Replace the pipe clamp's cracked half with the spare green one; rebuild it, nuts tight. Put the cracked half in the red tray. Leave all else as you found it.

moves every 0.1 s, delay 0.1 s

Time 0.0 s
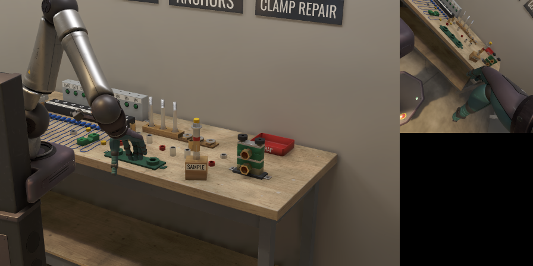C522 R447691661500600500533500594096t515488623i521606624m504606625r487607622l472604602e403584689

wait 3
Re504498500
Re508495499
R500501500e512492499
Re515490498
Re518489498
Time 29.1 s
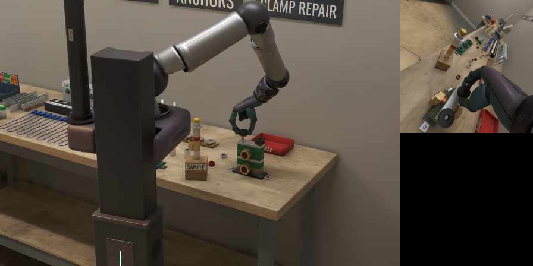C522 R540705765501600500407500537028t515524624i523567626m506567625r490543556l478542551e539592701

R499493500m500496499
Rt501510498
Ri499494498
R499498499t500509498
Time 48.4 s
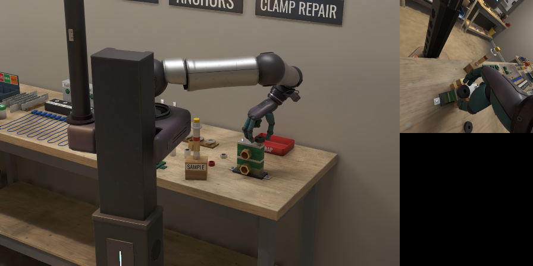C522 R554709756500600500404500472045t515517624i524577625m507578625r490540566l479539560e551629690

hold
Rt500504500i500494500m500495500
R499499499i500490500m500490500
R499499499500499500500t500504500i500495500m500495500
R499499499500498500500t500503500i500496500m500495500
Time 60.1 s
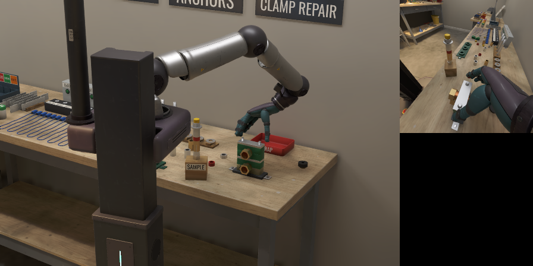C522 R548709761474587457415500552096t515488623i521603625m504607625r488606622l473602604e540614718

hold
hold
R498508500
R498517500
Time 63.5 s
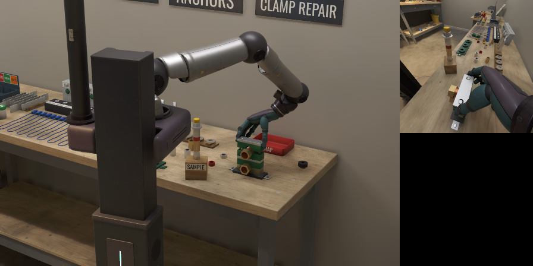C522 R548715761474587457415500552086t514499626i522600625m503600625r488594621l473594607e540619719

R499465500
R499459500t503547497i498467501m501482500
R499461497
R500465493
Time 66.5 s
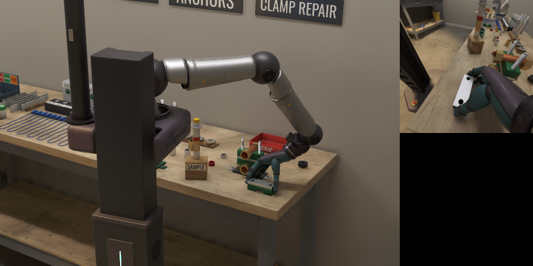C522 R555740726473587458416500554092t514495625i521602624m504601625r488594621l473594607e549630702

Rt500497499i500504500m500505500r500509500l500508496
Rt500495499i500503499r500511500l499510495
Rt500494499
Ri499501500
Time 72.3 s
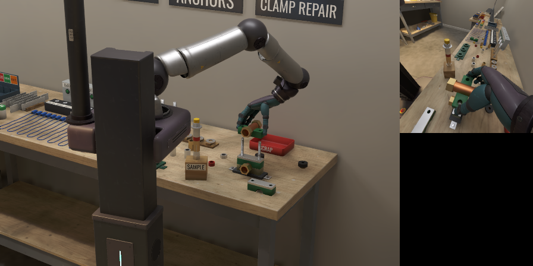C522 R549700762474588461416500555086t515499626i521600625m504600625r488594621l472595607e540607715

R529495508500523500500
R536505510500531500500
R537511509500536500500
R536516509500538500500
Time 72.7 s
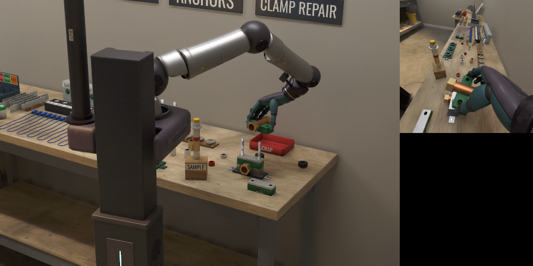C522 R558701766464588469436500576086t515499626i521600625m504600625r488594621l472595607e543611710

R534518508500540500500
R532523507501540499500e509506479
R529527506501540499500e508505481
R524536505500538499500
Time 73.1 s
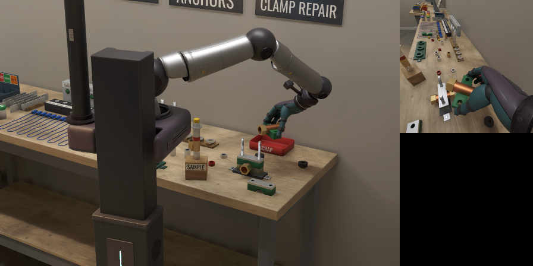C522 R568706769455588485468500595086t515499626i521600625m504600625r488594621l472595607e545613705

R518545503500534500500
R511553501500524500500
R505558500i499467500
R501558500
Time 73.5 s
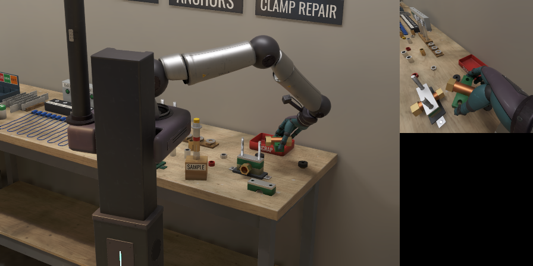C522 R574723771453588501503500600086t515499626i521600625m504600625r488594621l472595607e548621701

R499553500500502499500
R498541499
R498529499
R499517499
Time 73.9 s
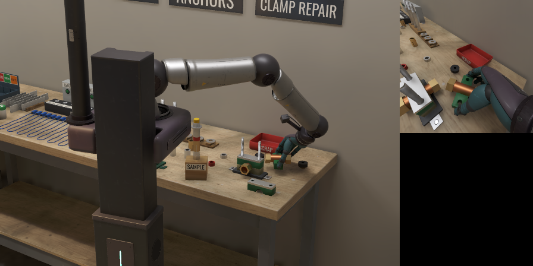C522 R574737771453588502505500600086t515499626i521600625m504600625r488594621l472595607e549632702

hold
R499502499
hold
hold
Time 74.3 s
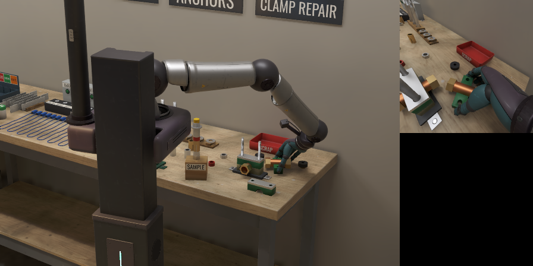C522 R574740771453588502505500600086t515499626i521600625m504600625r488594621l472595607e548636702

Rt501524501i499483502m500491500
Rt500501500i500499500m500499500
Rt500498500i500502500m500502500r500502500l500502499
Rt500497499i500503500m500504500r500504500
Rt501496499i500504500m500505500r500512500l501506498
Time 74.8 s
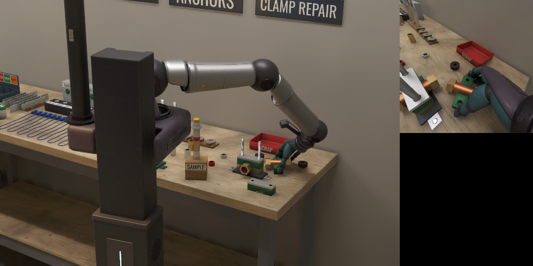C522 R574740771453588502505500600092t514495625i521602625m504602625r488595621l472596606e548636702

Rt501494498i500504499r500509500l500509496
R499500500r500507500l500506497
Rt500496499i500501500l500504498
hold
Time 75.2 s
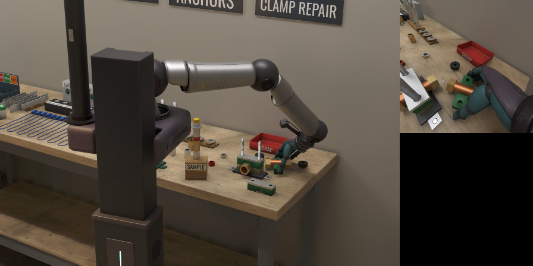C522 R574740771453588502505500600096t515489623i521607624m504606625r488607621l472604602e548636702

hold
Rr499499500
hold
R498494499500499500500
R498485499500498500500
R493474497500492500500
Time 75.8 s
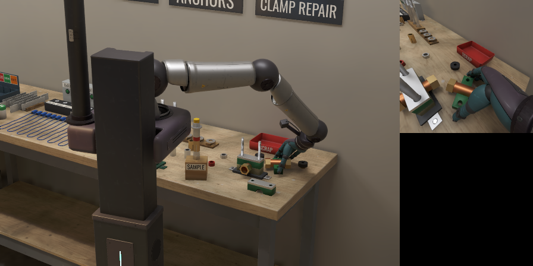C522 R574740771453588502505500600096t515488623i521606624m504606625r487607621l472605602e548636702

R483466495500482500500
R471461492500468501500
R460461490500454502500
R454464488499446502500
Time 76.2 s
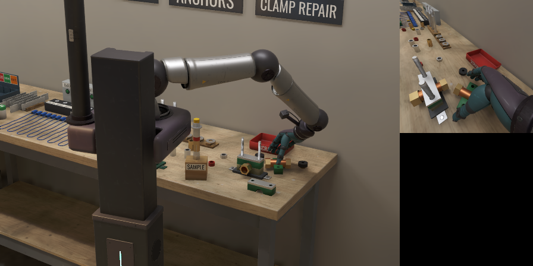C522 R567728768454588489476500597096t515488623i521606624m504606625r487607621l472605602e547628705

R451469486499444502500
R454478486498450502500
R460489487498459502500
R468504490499469502500
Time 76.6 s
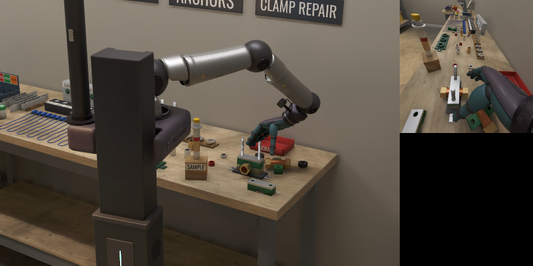C522 R554721764465588467432500574096t515488623i521606624m504606625r487607621l472605602e544624713

R477519493499476501500
R486528496499484501500
R492529497
R496523499500496500500
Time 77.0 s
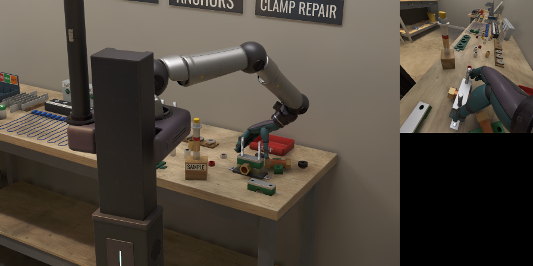C522 R548726761473587458416500554096t515488623i521606624m504606625r487607621l472605602e541627720

R498513499
hold
hold
R499500499
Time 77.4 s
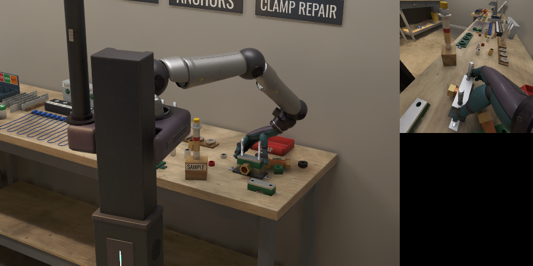C522 R547731761474587457415500552096t515488623i521606624m504606625r487607621l472605602e540633722

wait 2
R499500499t500511501i500491501m500488500r500487500l500491505
hold
R499501500t500507501i500493501m500490500r500495500l500492504
R500501500t500509502i500495502m500499500r500499500l500497501
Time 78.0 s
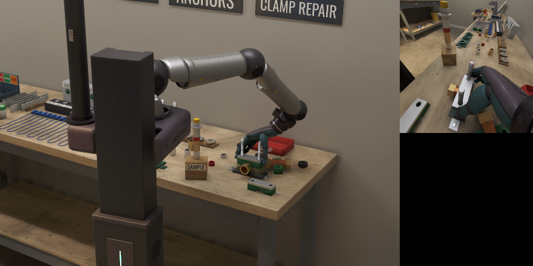C522 R547731761474587457415500552089t515495624i521600625m504599625r487596621l472598606e540633721

R500502499t501530502i500485503m500494501
Rt502550496i499475502m500488500
R499501499t502554493i499470501m500485500
R498499499i499469501m500483500r500499500
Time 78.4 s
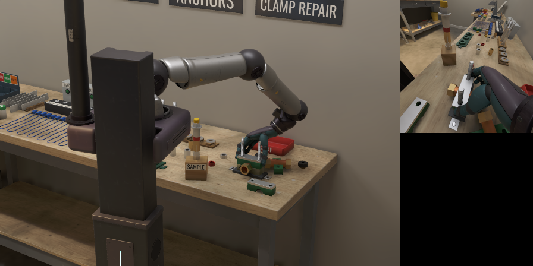C522 R548732761474587458415500552086t516498625i521600625m504600625r487595621l472595607e540634722

R498496499
R498493499
R498491499
R499490500
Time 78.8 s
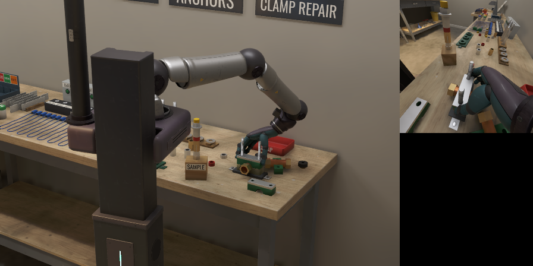C522 R548731761474587457415500552085t515499625i521600625m504600625r487594621l472595607e540633721

hold
R499495500
hold
hold
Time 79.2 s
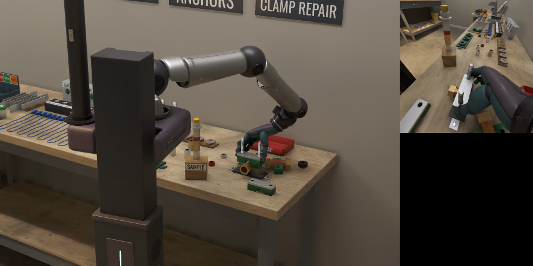C522 R548729761474587457415500552085t515499625i521600625m504600625r487594621l472595607e540631721

hold
R499488500
R499477500
R499466500
R498460500
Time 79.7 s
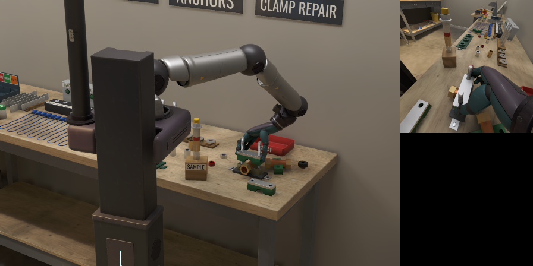C522 R548727761474587457415500552085t515499625i521600625m504600625r487594621l472595607e540629721

R498457500
R499456500
R499455500
R498456500
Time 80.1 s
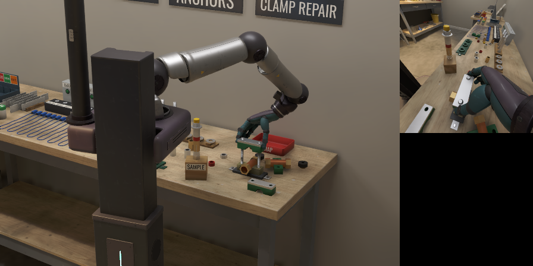C522 R548713761474587458415500552086t515499625i521600625m504600625r487594621l472595607e540615718

R498461501
R497468503500502500500t504550493i498468501m500481499
R497482511500505500500
R496495520500510500500
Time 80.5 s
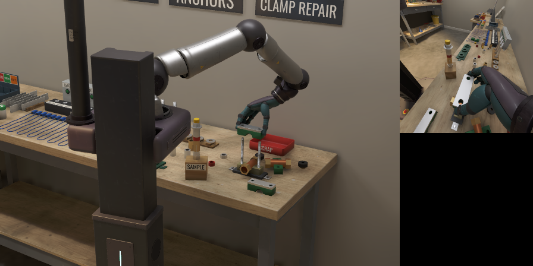C522 R547701762474587458415500553085t515499625i521600625m504600625r487594621l472595607e539608717

R494509530500518500500
R492518537500526500500
R492523539500533500500
R492525538500537500500
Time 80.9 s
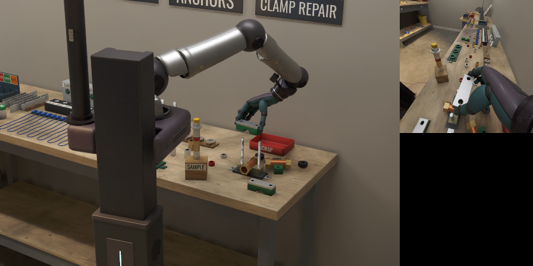C522 R546703770467587462424500566085t515499625i520600625m503600625r487594621l472595607e539610718

R492526536500539500500
R493528535501540500500e504501493
R493531534501540500500e504503494
R493536531501540500500
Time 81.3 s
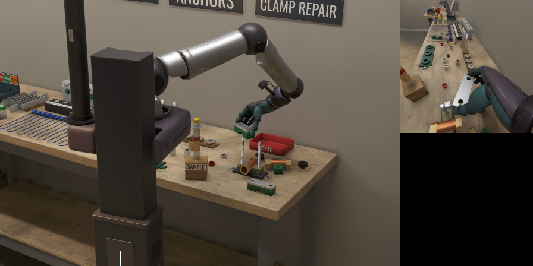C522 R542712784454587481461500592085t515499625i520600625m503600625r487594621l472595607e540612716

R494543525500536500500
R495548518500530499500t502550493m502482500
R497550511500520499500
R498548505
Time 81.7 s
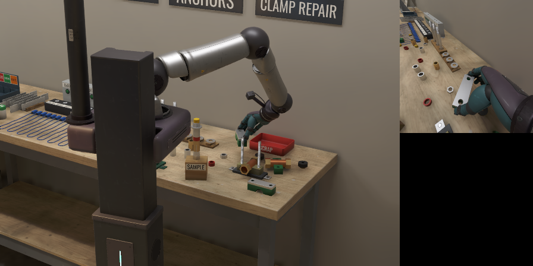C522 R541726793450586499498500600085t515499625i520600625m504600625r487594621l472595607e542619715

R499539501
R499529499
R499516499
hold
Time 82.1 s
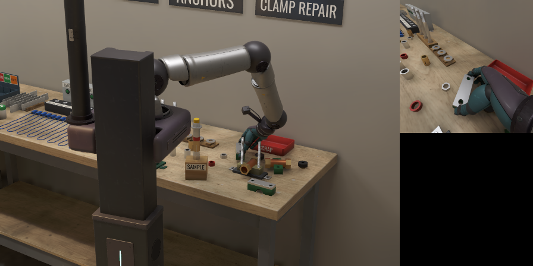C522 R540738794450587502504500600085t515500625i520600625m504600625r487594621l472595607e543628715

hold
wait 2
Rt501526500i500484502m500490500
Rt499500500i500499500m500499500
Rt500498500i500502500m500502500r500502500l500502499
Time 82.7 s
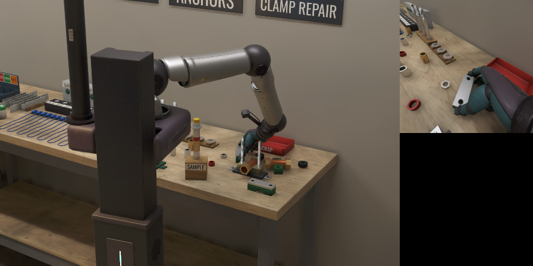C522 R540740794450587502504500600086t515499625i521600625m504600625r487594621l472595607e543628715

Rt500497500i500504500m500504500r500505500l500503499
Rt501494499i500505499m500505500r500509500l500508496
Rt501492498r500508500l500510495
R499500500r500507500l500507496
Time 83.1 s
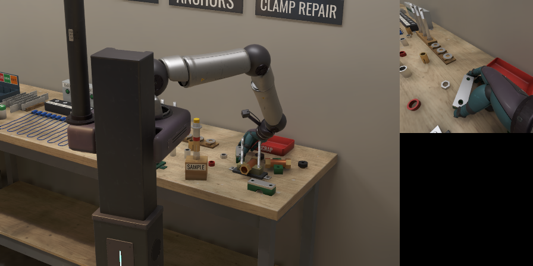C522 R540740794450587502504500600096t515494624i521606624m504605625r487600622l472599605e543628715

Rt500497499i500501500l500502499
R499500499t500499500
hold
hold
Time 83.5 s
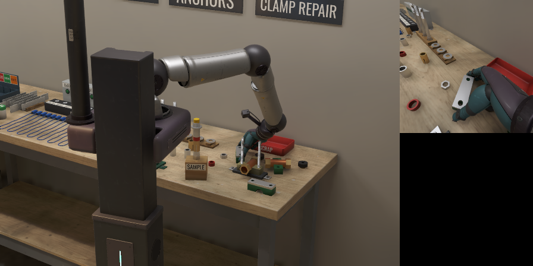C522 R540740794450587502504500600096t515487623i521606624m504606625r487607621l472605602e543629715

Ri500499500
R499493499
R500481499500498500500
R501467495500492500500
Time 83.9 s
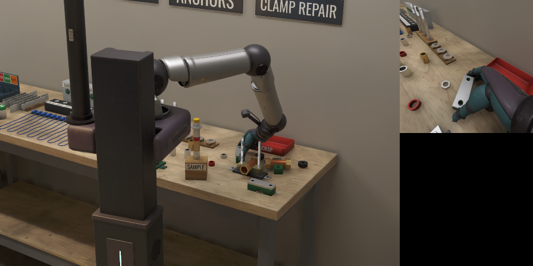C522 R540738794450587502504500600096t515488623i521605624m504606625r487607621l472605602e543627715

R502455488500484499500
R504448479500474499500
R505446470500464499500
R507446462500456499500
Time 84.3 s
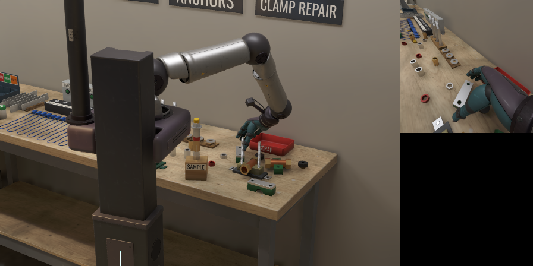C522 R541726790452587493485499599096t515488623i521605624m504606625r487607621l472605602e542619715

R508448456500451499500
R509453451500451499500
R509459450500455499500
R508470453500462499500
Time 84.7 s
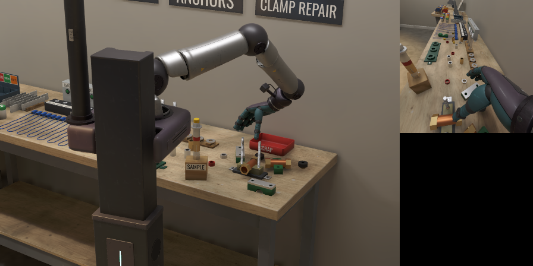C522 R544710776462588472439500579096t515488623i521605624m504606625r487607621l472605602e540612716

R507483460499471500500
R505501469499480500500e498502504
R503520480499487500500e500516508
R501538488500491500500
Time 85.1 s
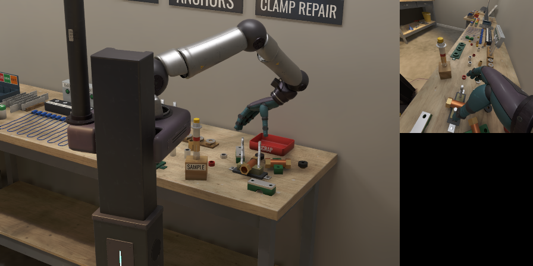C522 R547706764473588462418500557096t515488623i521605624m504606625r487607621l472605602e539609716

R500553494
R499562497
R499565498
R499558499
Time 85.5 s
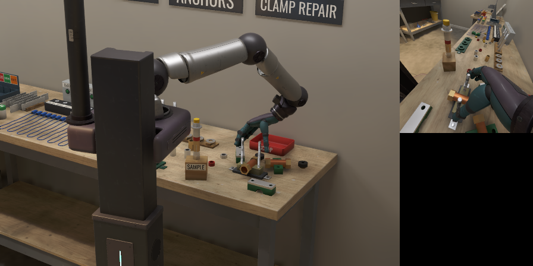C522 R548725762475588460415500552096t515488623i521605624m504606625r487607621l472605602e540625720

R499546499
R499531499
R498517499
hold
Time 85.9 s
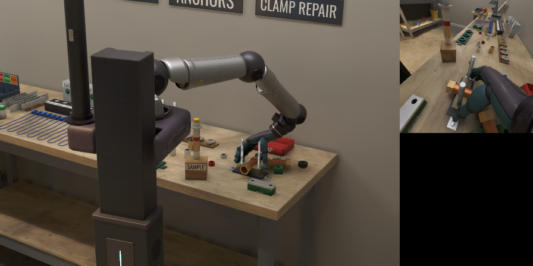C522 R548737762475588460415500552096t515488623i521605624m504606625r487607621l472605602e539636722

hold
hold
hold
R500500500t500512502i500490502m500488500r500488500l500491505
R500501500
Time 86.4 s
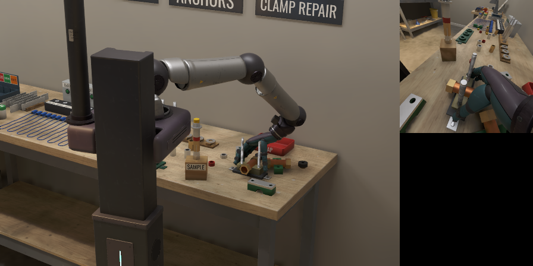C522 R548738762476588460415500552096t515488623i521605624m504606625r487606622l472605602e539637722

Rt500507501m500490500r500495500l500492504
R499501499t500508502i500495501m500499500r500497500
R499502499t501530502i500486502m500494500
Rt502550497i499475502m500489500
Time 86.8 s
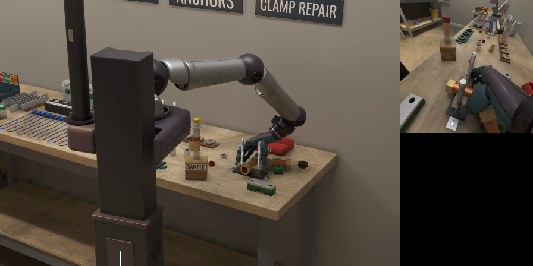C522 R548738762476588460415500552088t516496625i521598625m504599625r487595622l472595607e539637722

R498501499t502554494i499471501m500486500
R498499499i499469501m500484500
R498496499m500483500
R498493499
